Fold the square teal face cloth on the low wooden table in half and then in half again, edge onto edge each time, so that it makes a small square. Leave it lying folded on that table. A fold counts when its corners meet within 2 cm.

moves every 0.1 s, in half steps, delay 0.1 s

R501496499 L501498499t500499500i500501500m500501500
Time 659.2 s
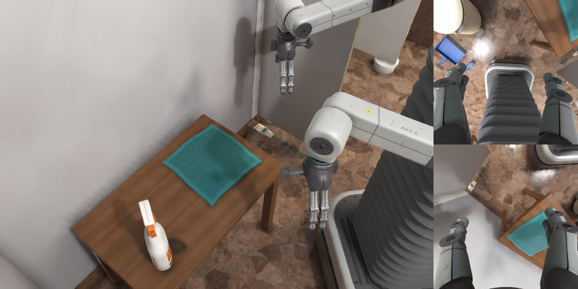C552 R544723496500600500508500400126t500425646i512574647m488574647e637641502 L547710374500600500492500600126t500575645i512426647m488426647e637651344

R497486497499504501500t500502501i500498501m500498501 L500490508501504501500t500497501i500502501m500502501
R488472492498510504500t500510504i500492503m500492503 L498480524501510504500t500490504i500508503m500508503e492500497
R479458489500516506500t500505500i500496500m500496500 L496468537500516506500t500495500i500505500m500505500e486498494
R474450486498518507500i500497499m500497499 L493464542500518506500i500503499m500503499e484498501
R469444485496522507500i500500498m500500498 L490458551501522507500i500501498m500501498e476496498
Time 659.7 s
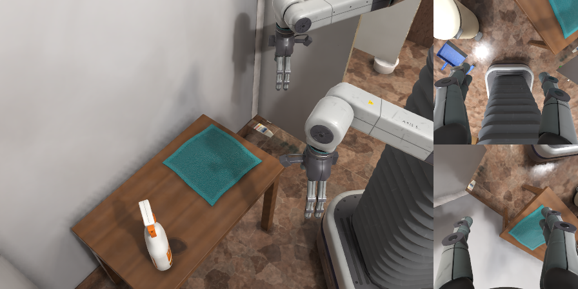C552 R540715495496600499498499400120t500432647i512568648m488568648e636642500 L546705381497600500502500600118t500568647i512433648m488433648e635651343

R469442485496524507500t500501499i500498499m500498499 L491460555501524507500t500499499i500502499m500502499e469498488
R465436483497526508500t500503499i500496499m500496499 L489456559503526509500t500497500i500504500m500504500e468494495
R465440480497526508500t500504500i500496500m500496500 L491456561503526509500t500496500i500505500m500505500e469494505
R460436480495528510500t500504500i500496500m500496500 L489452570503530509500t500497500i500505500m500505500e462490506
R462440483495530510500t500504500i500495500m500495500 L488456569503530509500t500497500i500504500m500504500e452488495
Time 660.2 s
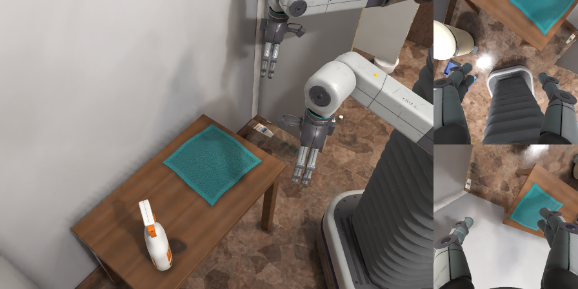C552 R530700491489599497475494403112t500435646i512564647m488564647e633644496 L543694397490599503525500597110t500565646i512438647m488438647e627649343

R460440480497530511500t500508500 L488458569503530509500i500504500m500504500e448484494
R461444479497530511500t500503500i500495500m500495500 L488460569501530510500t500497500i500504500m500504500e444482492
R461448479495530510500t500506500i500495500m500495500 L488462569501530510500t500492500i500504500m500504500e446480501
R464454482495528510500t500501500i500495500m500495500 L489466565503528509500t500496499i500504500m500504500e458482514
R464458482495526510500t500506500i500495500m500495500 L491470563504526507500t500493499i500505500m500505500e465482521
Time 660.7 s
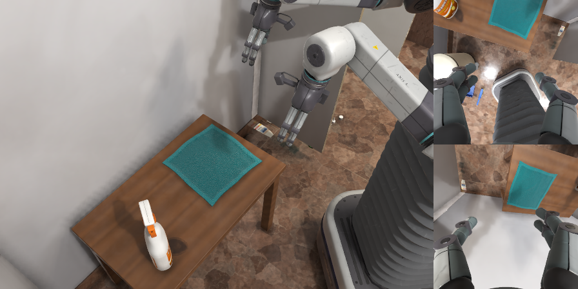C552 R519687486479598498451487414097t500442646i512557647m488557647e626646489 L539685415483598507550502586097t500558646i512443647m488443647e614645343

R465464480497526508500t500502500i500495500m500495500 L491474561503526509500t500498500i500505500m500505500e459478511
R468470483497524508500t500507500i500495500m500495500 L489476556503524509500t500493500i500505500m500505500e454476507
R471474483497522508500t500507500i500495500m500495500 L490480551503522509500t500493500i500505500m500505500e466478513
R475482485498520507500t500509499i500495500m500495500 L493486545503520506500t500491500i500505500m500505500e478482520
R478486488498518507500i500495500m500495500 L496490539503518506500i500505500m500505500
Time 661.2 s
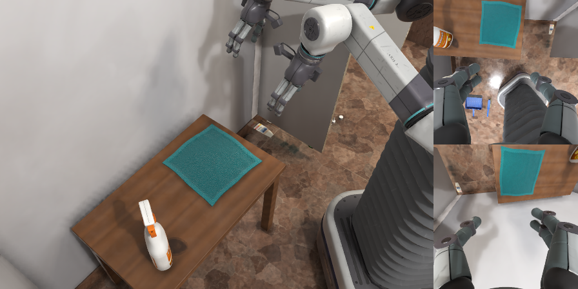C552 R510680482472596500435481426082t500450646i512550647m488550647e620647483 L536680430479597513567505574082t500549646i512450647m488450647e605639347

R486494491498512504500t500500499i500495500m500495500 L498492527501512504500t500501500i500505500m500505500
Rt500499500 Lt500501500
Rt500500501 Lt500499500
Ri500497500m500497500 Lt500501500
Rt500509500i500492500m500492500 L501498499t500494500i500506500m500506500
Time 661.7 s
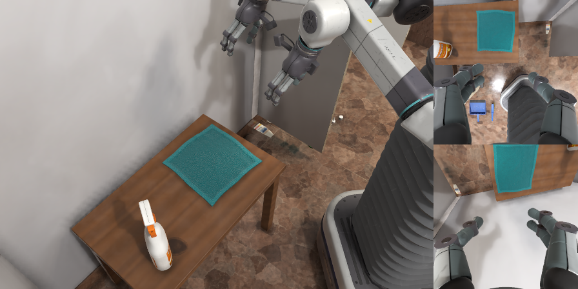C552 R508680481470595501432479430075t500452646i512545647m488545647e618648481 L536679434478596514571506570076t500548646i512455647m488455647e604638349

R501496499t500501500i500499500m500499500 Lt500499500i500501500m500501500
R501494499i500502500m500502500 Lt500495500i500503500m500503500
R503492497t500497500 Lt500501500i500498500m500498500
Li500498500m500498500
hold
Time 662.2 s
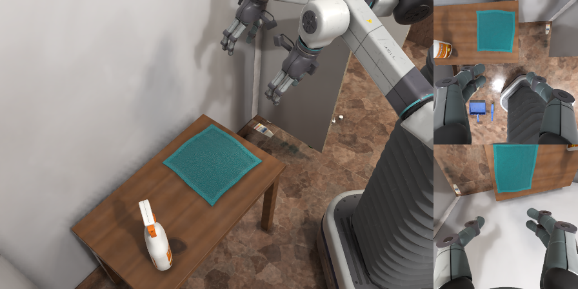C552 R508679481470595501432479430074t500454646i512545647m488545647e618648481 L535680434478596514571506570073t500546646i512456647m488456647e604638349

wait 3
R501502499 L503502497
R501510499e498512507 L503510497e497512500
R503520500e498522513 L503520497e494526500
R503528500e498534513 L501530499e494536500
R501532499e497538511 L500532500e493542501
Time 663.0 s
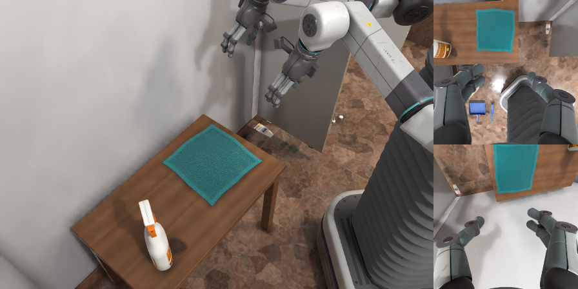C552 R508683481470595501432479430074t500454646i512545646m488545646e619651483 L536683434478596514571506571073t500546646i512456647m488456647e603643348

R502540496e497542511 L501540499e494548500
R503548497e498546510 L503548497e497552500
R501550499500500500500e498544510 L503550497501500499500e497552500
R503548500e498544510 L501548499e494550500
R503540500e497544508 L501542499e493548501
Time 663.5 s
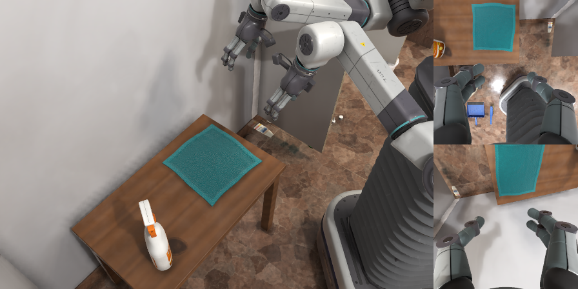C552 R508696481470596501432479430074t500454646i512545647m488545647e619663485 L536696434479597515571505571073t500546646i512456647m488456647e603656348

R503540497e496546507 L501540499e493550501
R503540497500500500500e496546507 L501538499e493550501
R501540499e496544507 L501540499e493550501
R503538500e496544507 L503540497e492550500
R501540499500500500500e496546507 L503542497e492552500
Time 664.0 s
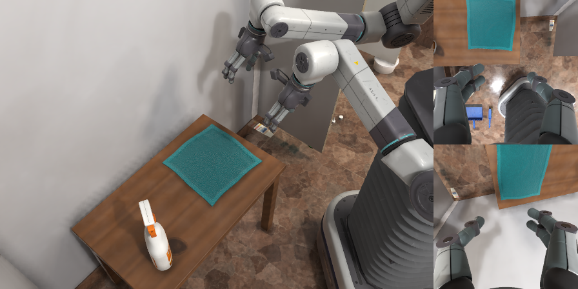C552 R509708481471596501432479430074t500454646i512545646m488545647e619675487 L536708434479597515571505571073t500546646i512456647m488456647e601670347

R501538499e493546507 L501538499e491552503
R501542499e494546508 L503542500e491554503
R501540499e496548507 L503540500500500500500e491554503
R501538499e494546505 L501538499e490552501
R501538499500500500500e496546507 L503540497e493552501
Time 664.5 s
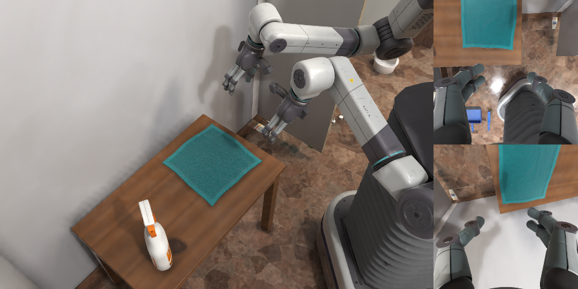C552 R509720481471596501431480430074t500454646i512545646m488545646e618687489 L536720434479597515571505571073t500546646i512456647m488456647e600684347

R503540500e494546508 L503540497e493552501
R503540500e494548508 L501540499e491556503
R501540499e494550508 L500540500e489556502
R500536497e493548507 L501538499e489556502
R501540499e493548507 L503540497e490556501
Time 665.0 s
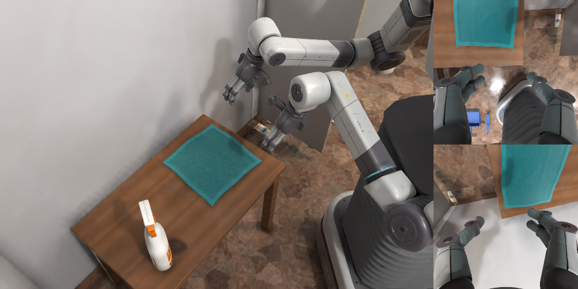C552 R509731481471596501431480430074t500454646i512545646m488545646e618700491 L536731434479597515571505571073t500546646i512456647m488456647e598699347

R503540500e494548508 L501540499e491556503
R503540500e493548510 L503542500e490558504
R501538499e493550510 L503540500e490558504
R501536499e491550508 L501538499e490558504
R501538499e493548510 L501536499e488558505
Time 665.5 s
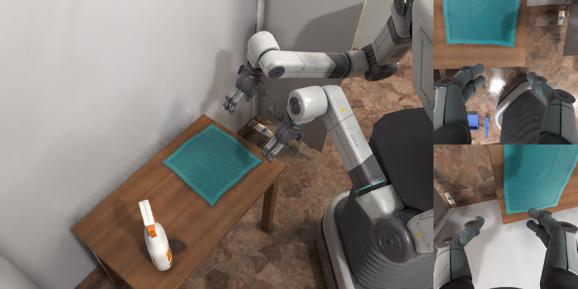C552 R509742481471596501431480430074t500454646i512545646m488545646e617713493 L536742434479597515571505571073t500546646i512456647m488456647e596715347

R501536499e491548511 L501536499e488558505
R501538499e491550511 L501538499e488560505
R501538499e491550511 L499538499e488560505
R501536499e491548514 L500538500e488560505
R501532499e490548515 L500532500e487560507
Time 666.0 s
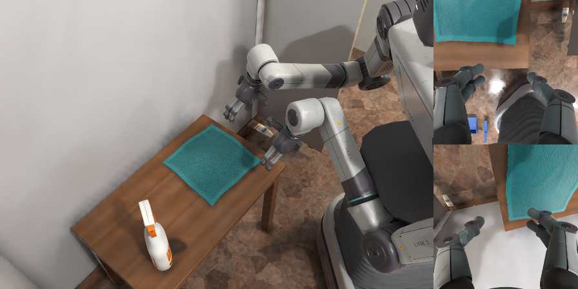C552 R509753481471596501431480430074t500454646i512545646m488545646e616725496 L536753434479597515571505570073t500546646i512456647m488456647e594731348

R500524500e487548515 L501526499e486560508
R500514500500500503500e488538514 L500516500e487548509
R501506499e492520515 L501508499500500503500e491528505
R501498499e495502513 L501498499
R501496499
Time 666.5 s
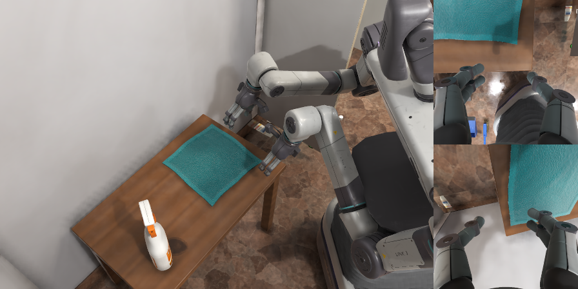C552 R508758481470595501432479430074t500454646i512545646m488545646e615733500 L536758434478596515571506570073t500546646i512456647m488456647e591741350

hold
hold
hold
hold
Re496510484
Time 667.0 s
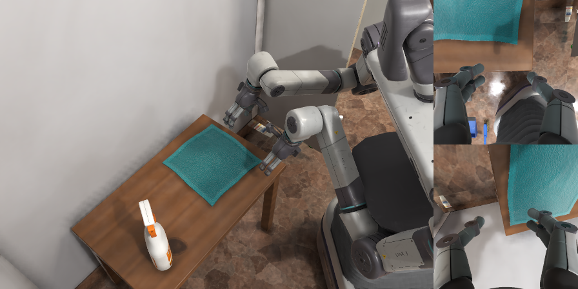C552 R508758481470595501432479430074t500454646i512545646m488545647e615732500 L536758434478596515571506570073t500546646i512456647m488456647e591741350

Re497518470
hold
hold
hold
R479504506500500494500t500501500i500499500m500499500 L485504516497500497500t500499500i500501500m500501500
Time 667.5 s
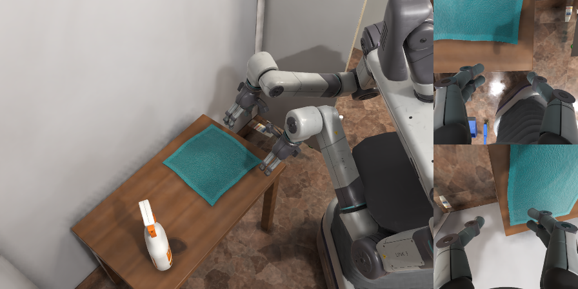C552 R508758481470595500432479430074t500454646i512545646m488545646e615735496 L536758434478596515571506570073t500546646i512456647m488456647e591741350

R460508510499500490500t500505500i500496500m500496500 L473508530493500496500t500496500i500503500m500503500e456478530
R466508507497500491500t500502500i500498500m500498500 L478506526t500498500i500502500m500502500e438478506
Rt500502500i500498500m500498500 L493502510499500499500t500498500i500502500m500502500e432484476
Lt500494500i500505500m500505500e432484462
Lt500499500i500501500m500501500e433478464
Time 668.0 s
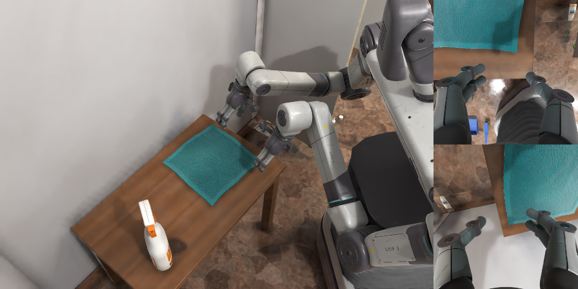C552 R502759482475597499431482430069t500457646i512543647m488543647e606735497 L532760438480597511571506570069t500544646i512458647m488458647e577736349

Le435472465
Li500498500m500498500e435470468
Le435466471
Le436460472
Le436454475
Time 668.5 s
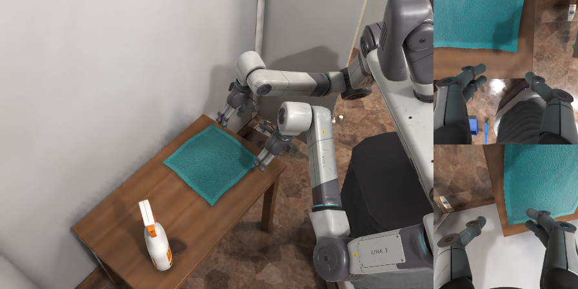C552 R502760482475597499431481430069t500457646i512542647m488542647e606735497 L532760438480597512571506570067t500543646i512458647m488458647e560728341

Le439450478
Rt500501500i500499500m500499500 Lt500499500i500501500m500501500e440446482
R480506505500500494500 L485506514496502496500t500498500i500502500m500502500e457454510
R450520511498500486500t500505500i500496500m500496500 L468518536492502491500t500499500i500501500m500501500e471458546
R433530516495500480500t500503500 L459530549489500488500t500495500i500505500m500505500e486464567
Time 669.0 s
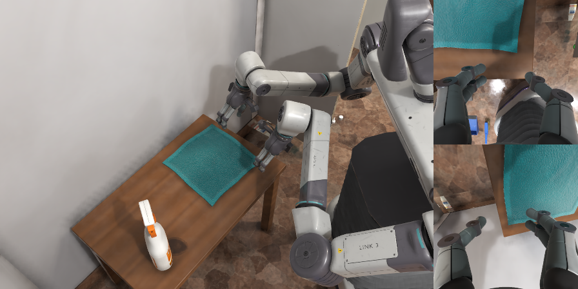C552 R501760483476597499430483430068t500457646i512542647m488542647e604735498 L531760439480597511571507570066t500542646i512459647m488459647e549717339

R434532515495500480500t500505500i500495500m500495500 L457534548490500490500t500497500i500502500m500502500e497470573
R447530511496500481500t500505500i500495500m500495500 L467532538492500491500t500499500i500501500m500501500
R463528507498500486500t500505500i500495500m500495500 L476526525492500494500t500496500i500504500m500504500
R481528504499500490500t500505500i500495500m500495500 L487526515494500497500t500495500i500505500m500505500
R493530501t500505500i500495500m500495500 L494530505i500506500m500506500
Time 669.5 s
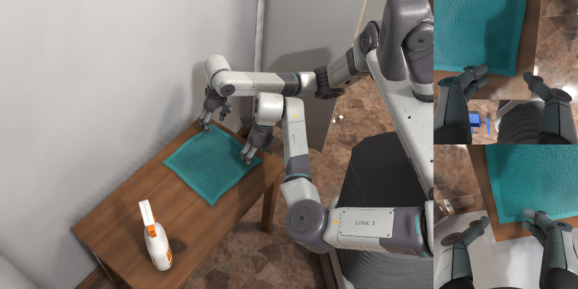C552 R486770487494600496428493431054t500464646i512535647m488535647e582733497 L521770450490599500572507569058t500538646i512463647m488463647e549710357

R501528499t500505500i500495500m500495500 L501528499500500500500t500495500i500505500m500505500
R501520499t500506500i500495500m500495500 L501520499t500494500i500506500m500506500
R500510497t500506500i500495500m500495500 L501510499i500505500m500505500
R499502496t500506500i500495500m500495500 L499504496t500494500i500506500m500506500
R497502494t500506500i500495500m500495500 L496504493t500494500i500505500m500505500
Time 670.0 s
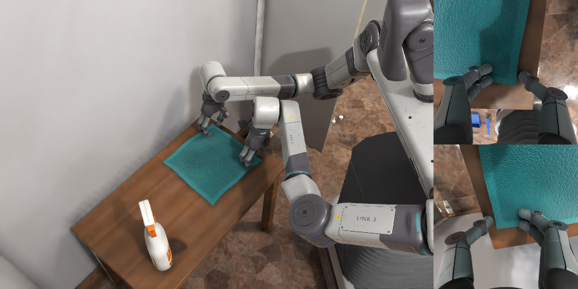C552 R485775487495600496428494431041t500471646i512529647m488529647e583733496 L521775451490600500572507569044t500531646i512470647m488470647e550711358

R496502493t500506500i500495500m500495500 L493504490t500493500i500505500m500505500
R496502493t500506500i500495500m500495500 L493504490i500505500m500505500
R496502493t500506500i500495500m500495500 L493504490t500494500i500505500m500505500
R496502493t500506500i500495500m500495500 L496504490t500494500i500505500m500505500
R497502494t500506500i500495500m500495500 L496504490t500493500i500505500m500505500
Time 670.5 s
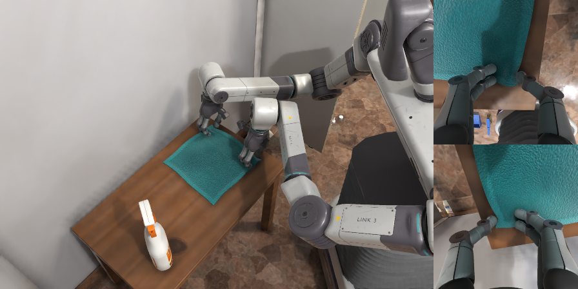C552 R484775486495600496428494431027t500478646i512522647m488522647e581733496 L519775450490600501572506569031t500525646i512477647m488477647e550711357

R497502494t500506500i500495500m500495500 L493504490i500505500m500505500
R497502494t500506500i500495500m500495500 L493502490t500494500i500506500m500506500
R496502493t500506500i500495500m500495500 L493502490t500494500i500505500m500505500
R496500493t500506500i500495500m500495500 L495502491t500494500i500505500m500505500
R497500494t500506500i500496500m500495500 L495502491t500494500i500505500m500505500
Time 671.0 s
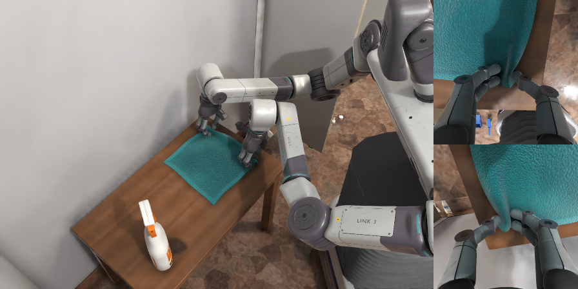C552 R483775484495600496428494431012t500485646i512515646m488515646e580733495 L518775449490600500572507569015t500517646i512485647m488485646e549711356

R497500494t500506499i500496500m500496500 L496502490t500494500i500505500m500505500
Rt500506499i500496500m500496500 Lt500494500i500505500m500504500
Rt500506500i500496501m500496501 Lt500494500i500505500m500504501
R501500499i500496501m500496501 L500502497t500494500i500505500m500504501
Rt500501499i500495500m500495500 Lt500494499i500506499m500505500
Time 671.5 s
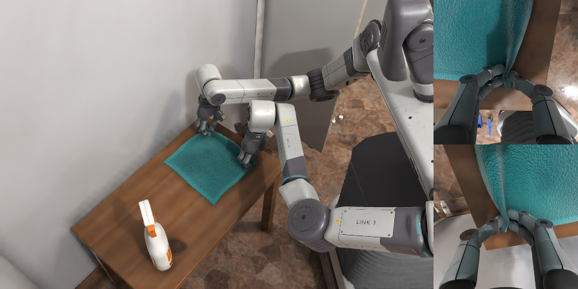C552 R482775483495600495428493431002t500491646i512510647m488510647e579733495 L517775448490599500572507569003t500510646i512491647m488490647e549711355

Ri500494499m500493499 Li500507499m500506499
R497490494500500500500i500493499m500493499 L496492493t500498499i500507499m500501499e492492497
R493472490m500496499 L491474487500500497500t500495498i500503499m500503499
R484454480t500503499i500494499m500499499 L481456480500500497500t500491496i500506497m500505498
R477444472500500503500t500505498i500497498m500496498 L476444471502500496500t500488495i500508496m500508497
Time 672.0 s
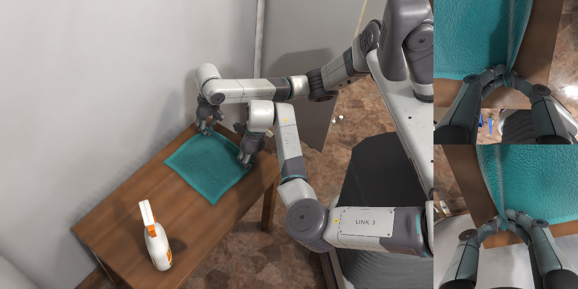C552 R481772482495600495428493431002t500488647i512506648m488506648e576733494 L515772446491600500572507569001t500510647i512493648m488491647e546709353

R466446463t500509496i500495497m500493497 L465446462500500494500t500487495i500509496m500509497
R459454456499500501500t500512495i500493496m500491496 L456454456t500487495
R451466450497500503500i500492496m500491496 L448466447499500496500e477482467
R448480447 L444480443500500494500e479484465
R448496447499500501500 L447496446e487488471
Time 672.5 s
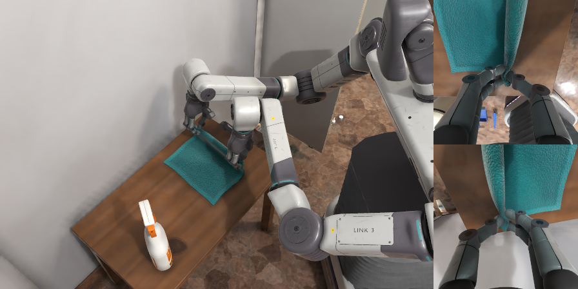C552 R470762472493600494428491431000t500489646i512506647m488506647e564731488 L504761435495600500572504569000t500509647i512492648m488492647e541706344

R449508449 L448510447499500496500e492494477
R460522458497500503500 L458524455499500496500e496498484
R467534465 L463534460
R474532472498500504500 L473534471500500497500
R482532478 L481532480
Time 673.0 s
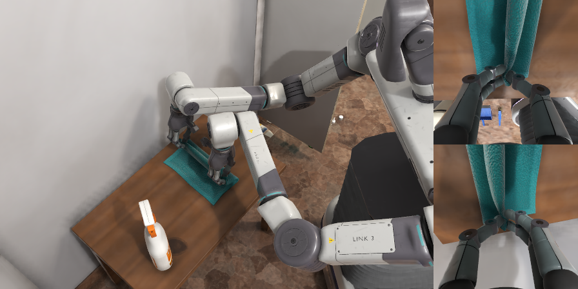C552 R458767460492599492428489431000t500489646i512506647m488506647e555729480 L492767424499600499572501569000t500509647i512492648m488492647e540705340

R491520487 L491522487501500499500
hold
L501498499500500500500
R503498500 L503496500
hold
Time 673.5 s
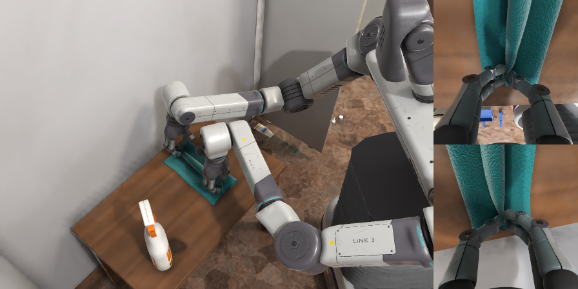C552 R456771458491599492428488431000t500489646i512506647m488506647e555729479 L490771422500600500572500569000t500509647i512492648m488492647e540706340

hold
hold
R499496496 L500496497
R495496491 L497496494
R493496490 L496498493
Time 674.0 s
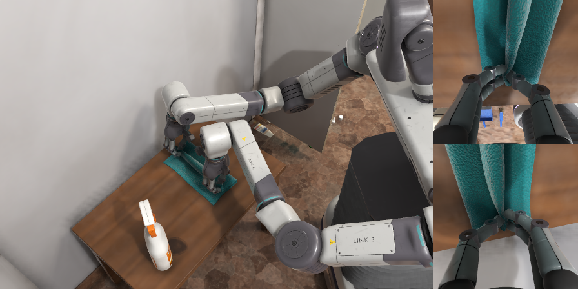C552 R455771458491599492428488431000t500489646i512506647m488506647e554728478 L489771421500600500572500569000t500509647i512492648m488492647e540706339

R495496491 L496498493
R497496494t500507497i500497498m500496498 Lt500493496i500504497m500504497
Rt500498498i500506499m500505499 L500496497t500503498i500496499m500496499
Rt500493499i500511499m500511499 Lt500509498i500490499m500491499
Rt500492500i500512500m500512500 Lt500511499i500490500m500490500
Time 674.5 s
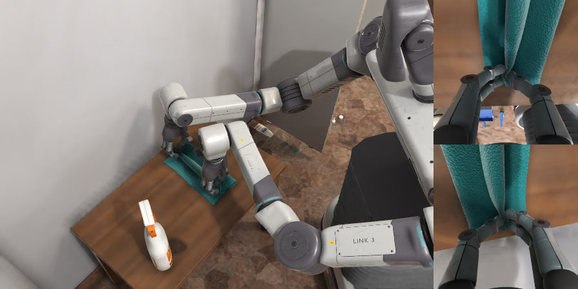C552 R454771456491599492428488431006t500487645i512510646m488510646e553728478 L489771421500600500572500569005t500512645i512489647m488489646e540706339

Rt500493500 Li500491500
Rt500497500m500504500 Lt500504500i500496500m500496500
Rt500499500i500501500m500501500 Li500499500m500499500
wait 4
L503494497
hold
L503494497
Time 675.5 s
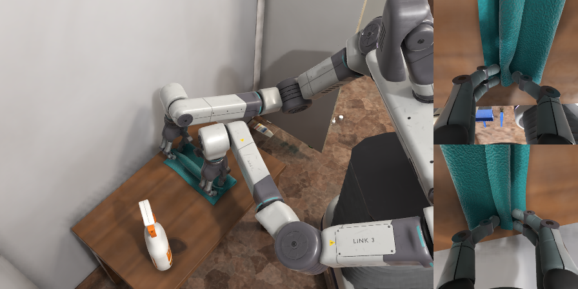C552 R454771456491599492428488431021t500481645i512518646m488518647e553728478 L489771420500600500572500569021t500520645i512482647m488482646e540706339

hold
hold
R497494497t500497500i500503500m500503500 L499494496t500503500i500497500m500497500
R493492493 L496492493
R492486488t500494500i500505500m500505500 L492488491t500505500i500494500m500495500
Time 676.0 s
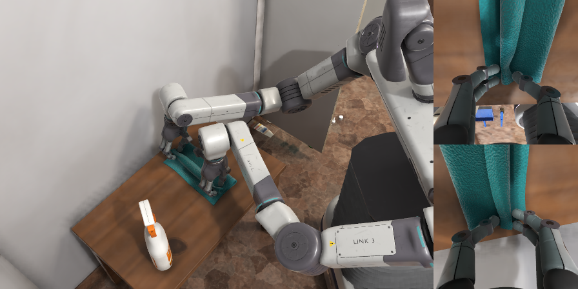C552 R453771456491599492428488431024t500479645i512520646m488520647e552728477 L488770420500600500572500569024t500521645i512480647m488480646e540706338

R493482490t500497500i500502500m500503500 L493484490t500503500i500497500m500497500
R495474491t500495500i500505500m500506500 L493474490t500505500i500495500m500494500
R496468493t500498500i500503500m500503500 L496466493t500503500i500497500m500497500
R497456494t500494500i500506500m500506500 L497458494t500505500i500494500m500494500
R501454499t500496500 L500456497
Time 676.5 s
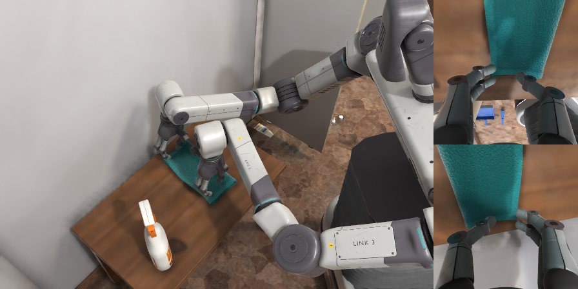C552 R452764454491599492428488431035t500473645i512525647m488526647e550726476 L486764418500600500572500569036t500527645i512474647m488474647e538704337

R503468500 L501468499t500503500e504504510
R503486500 L503486500e522528523
Le533544532
Le534542537
Le534538539
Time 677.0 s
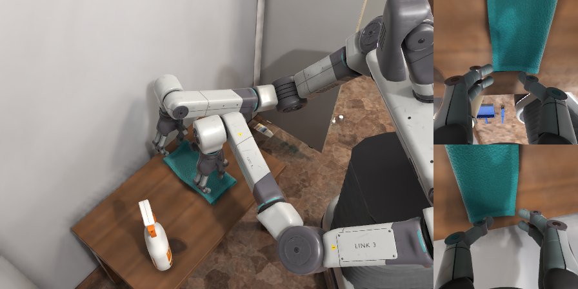C552 R452761454491599492428488431042t500470645i512529647m488529647e549725476 L486760418500600500572500569042t500530645i512471647m488471647e544711341

R507494493500508500500t500499500i500501500m500501500 L509494489500500503500e532536517
R520494484500522500500 L522488471501500507500e528538477
R533492474500534500500 L536484450504500513500
R542492466500544500500t500499500i500501500 L545480437504500516500
R547492462500552500500 L552480430505500517500
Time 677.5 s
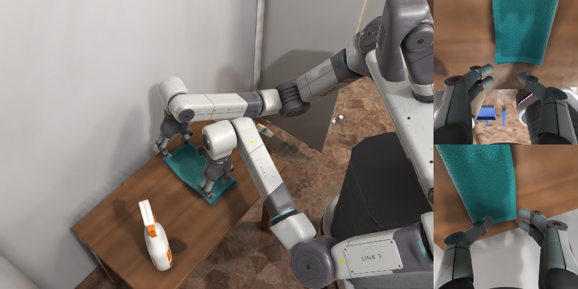C552 R457760449490599494415488449043t500469645i512529647m488530647e553730473 L492758409492600502572504569042t500530645i512471647m488471647e552722333

R552492459500556500500 L558480424505500517500
R555494457500560500500 L562480417504500519500e550532401
R557496455500564500500e538528438 L562480415505500520500e555524397
R557498453500566500500 L564482413505500520500e565518393
R558500451501568499500 L565484412505500520500e573512394
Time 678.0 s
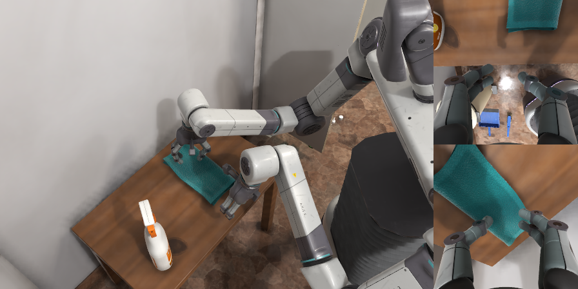C552 R471759438487599500401488501044t500469645i512530647m488530647e564738459 L507753388475596507570513570042t500530645i512471647m488471647e567731306

R558502454501566499500 L564486413505500520500e576502394
R557506455500562500500 L561488416506500519500e586496398
R552506459500558500500 L558492421506500519500e594492410
R547506462500556500500 L554492428504500519500
R538506470501544499500 L543496444502500514500
